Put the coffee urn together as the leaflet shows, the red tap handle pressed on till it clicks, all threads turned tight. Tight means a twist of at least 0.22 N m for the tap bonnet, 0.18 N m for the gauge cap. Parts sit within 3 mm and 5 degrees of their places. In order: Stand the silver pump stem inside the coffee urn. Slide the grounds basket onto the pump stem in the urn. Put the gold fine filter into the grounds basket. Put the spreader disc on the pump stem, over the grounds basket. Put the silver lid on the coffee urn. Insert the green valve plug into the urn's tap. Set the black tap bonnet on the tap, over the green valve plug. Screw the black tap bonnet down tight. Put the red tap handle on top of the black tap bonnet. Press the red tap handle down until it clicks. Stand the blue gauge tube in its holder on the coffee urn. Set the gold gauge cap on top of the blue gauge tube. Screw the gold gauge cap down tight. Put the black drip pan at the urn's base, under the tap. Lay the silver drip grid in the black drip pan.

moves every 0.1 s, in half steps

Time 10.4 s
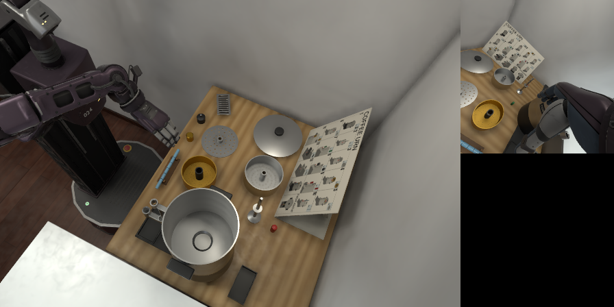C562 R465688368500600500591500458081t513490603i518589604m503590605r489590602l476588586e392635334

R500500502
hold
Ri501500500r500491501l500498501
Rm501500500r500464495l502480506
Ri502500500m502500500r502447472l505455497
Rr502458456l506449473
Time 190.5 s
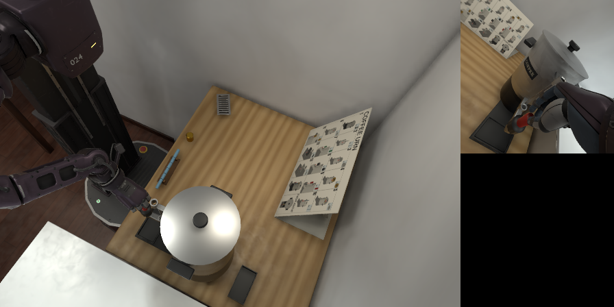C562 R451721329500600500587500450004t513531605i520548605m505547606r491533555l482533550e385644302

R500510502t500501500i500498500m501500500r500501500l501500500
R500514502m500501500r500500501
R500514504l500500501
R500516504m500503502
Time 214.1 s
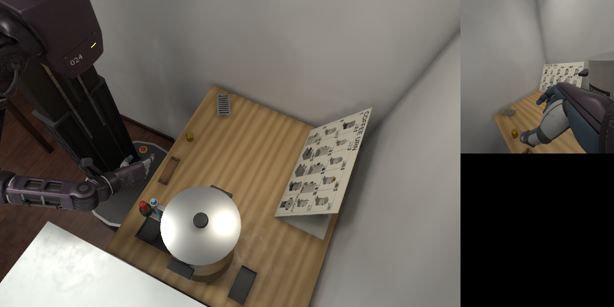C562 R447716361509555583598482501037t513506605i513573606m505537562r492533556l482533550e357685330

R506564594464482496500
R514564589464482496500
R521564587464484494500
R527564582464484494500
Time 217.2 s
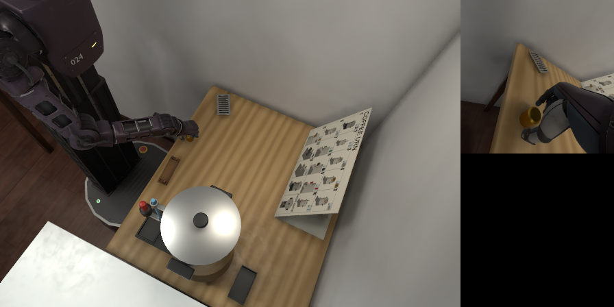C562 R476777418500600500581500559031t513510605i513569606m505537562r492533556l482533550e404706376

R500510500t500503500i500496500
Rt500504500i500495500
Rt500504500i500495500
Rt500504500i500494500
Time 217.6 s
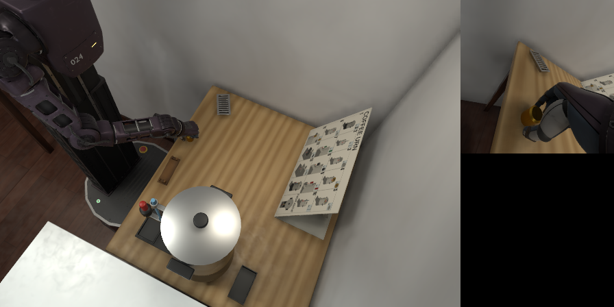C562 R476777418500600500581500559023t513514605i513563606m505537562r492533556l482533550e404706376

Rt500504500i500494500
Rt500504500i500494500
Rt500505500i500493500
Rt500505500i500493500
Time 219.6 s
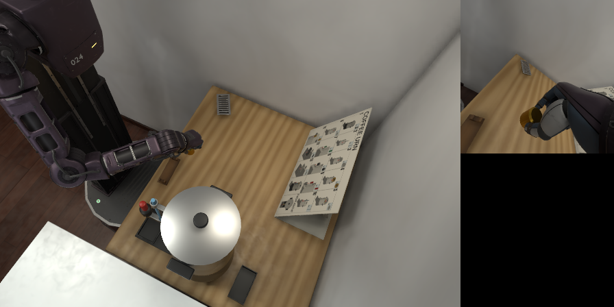C562 R481740383501600499560500580015t513519604i512555605m505538553r491535548l482534543e407695342

R497426420500478500500
R495426420500478502500r500501499l500501499
R493424420500478502500e504438432
R487424421500478500500e501422424
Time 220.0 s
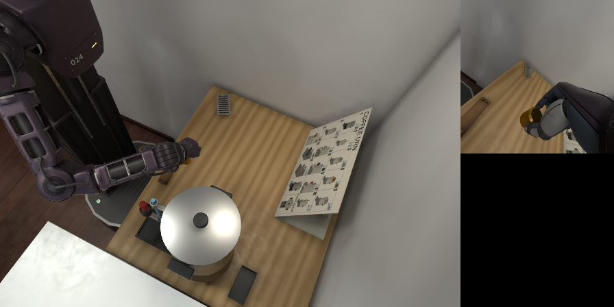C562 R480725366500600500547500588015t513519604i512555605m505538553r491536547l482535543e408685328

R483424419500480500500e497414424
R479424419500480500500e494412430
R479424421500478502500e492410438
R475424423500478502500e491408446
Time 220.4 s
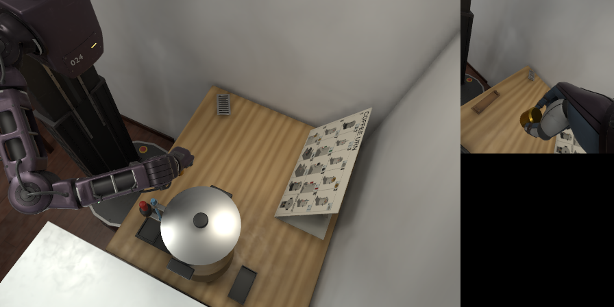C562 R476710350501600500533500594015t513519604i512555605m505538553r491536547l482535542e407668314

R473424424500478502500e485408455
R467424424500480500500e480412461
R463430424500480500500e478414467
R459440424500478502500e476424475
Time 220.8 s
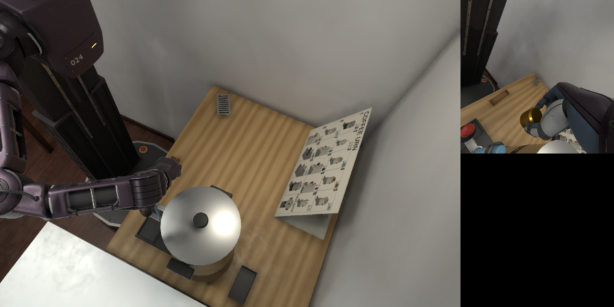C562 R469696333501600500519500598015t513519604i512555605m505538553r491536547l482535542e403650306

R462458432500480502500e479438483
R469482446500484500500e487464491
R480498463498490500500e490476495
R489504483498494502500e496486498
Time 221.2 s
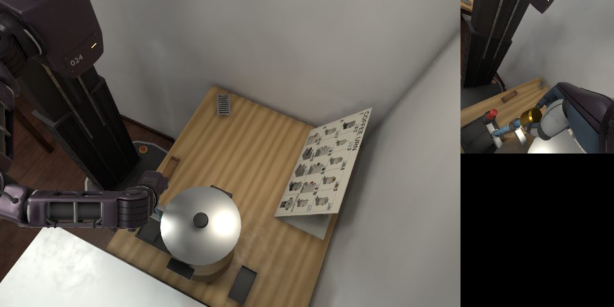C562 R464692323501600500510500600015t513519604i512555605m505538553r491536547l482535542e400641303

R496502496e502492500
Re500492500
R498500502
Rt501521494
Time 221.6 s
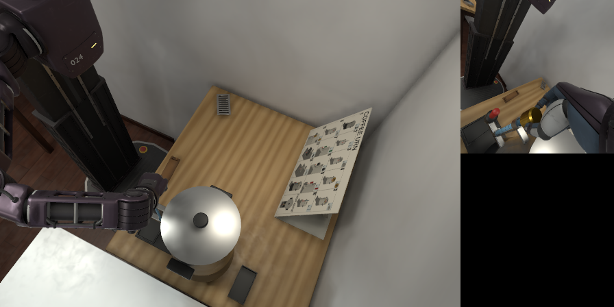C562 R464693322500600500509500600015t513519604i512555605m505538553r491536547l482535542e400639303

hold
R500498504
hold
hold
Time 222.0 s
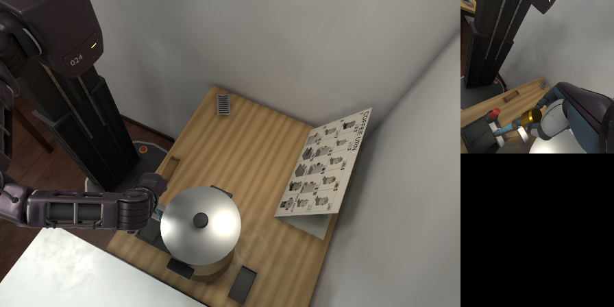C562 R464693322500600500509500600015t512520604i512555605m505538553r491536547l482535542e400639303

hold
R500498504
R498496506
hold
hold
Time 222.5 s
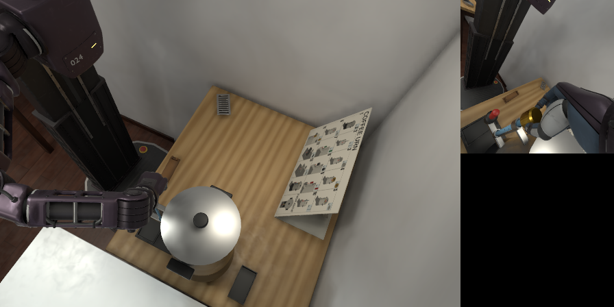C562 R463692323500600500509500600015t512520604i512555605m505538553r491536547l482535542e400639303

hold
R498510502
R496520502502500500500e500500500
R496526502e502496500
R498524502e504496500
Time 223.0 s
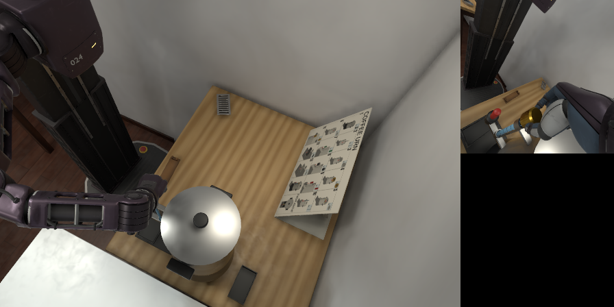C562 R463696323500600501509499600015t512520604i512555605m505538553r491536547l482535542e400639303

R498516504e500500500
Re500502500
hold
hold
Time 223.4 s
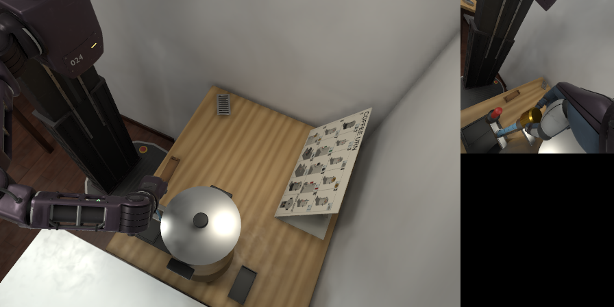C562 R463698323500600501509499600015t512520604i512555605m505538553r491536547l482535542e400639303

hold
R500500502
R500504502
R500506504e502498500
R500508504e504492500
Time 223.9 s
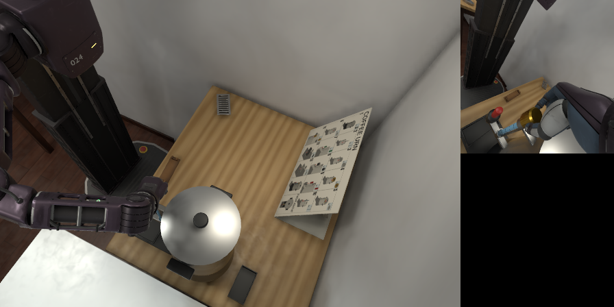C562 R463699323500600501509499600015t512520604i512555605m505538553r491536547l482535542e401639303

R500508504e504492500
R500508502
R498506504
R498502504
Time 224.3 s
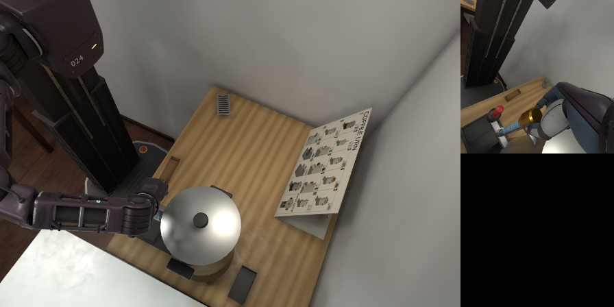C562 R463700323500600500509500600015t512519604i512555605m505538553r491536547l482535542e401638303

R498498504
hold
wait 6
R498500506500504498500
R498500506500522498500
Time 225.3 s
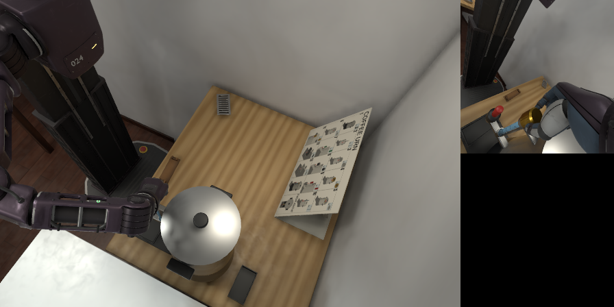C562 R463700323500600500511499599015t512519605i513555605m505538553r491536547l482535542e401638303

R498500504500546500500
R498500504500574500500
R500500504500594500500e425482491
R498498504500482500500
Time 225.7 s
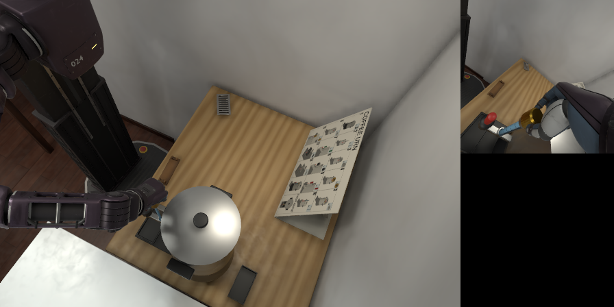C562 R463700323500600500556500583014t509520604i512555605m505538553r491536547l482535542e391637302

Rt505521494
hold
R500498504
hold
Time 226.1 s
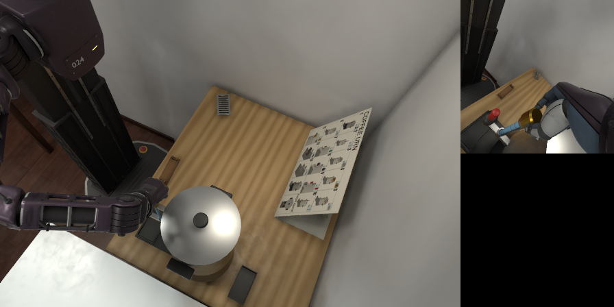C562 R463700323500600500530500595015t511519605i512555605m505538553r491536547l482535542e396638302

R498500504500504500500
R500500504500526500500
R500500502500552500500
R500498502500582500500
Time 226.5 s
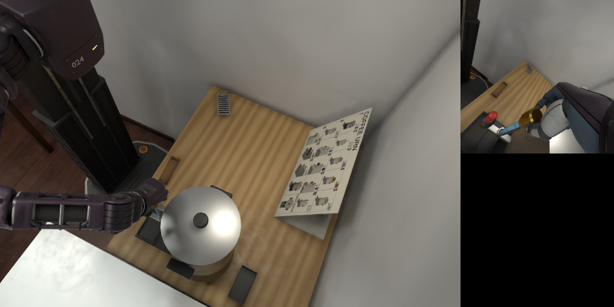C562 R463700323500600500552500586015t511519604i512555605m505538553r491536547l482535542e392637302

R500500502498598500500e440476496
R500500502500596500500
R500500500500586500500t505521494
R498500502500578500500
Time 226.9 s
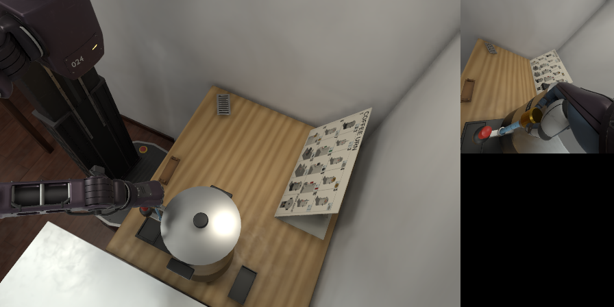C562 R463700322499600500593501538014t512520604i512555605m505538553r491536547l482535542e383633301

R498500502500576500500
R498500502500580500500
R498500502498584500500
R498500502498596500500
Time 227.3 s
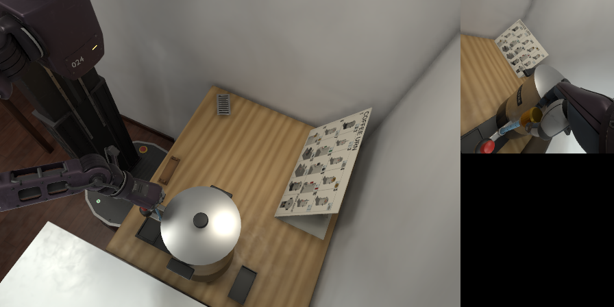C562 R463700322499600501599501483014t512520604i512556606m505538553r491536547l482535542e381634301

R498498500498604498500
R498498500498592498500
R498498502498570500500
R498498502498540502500
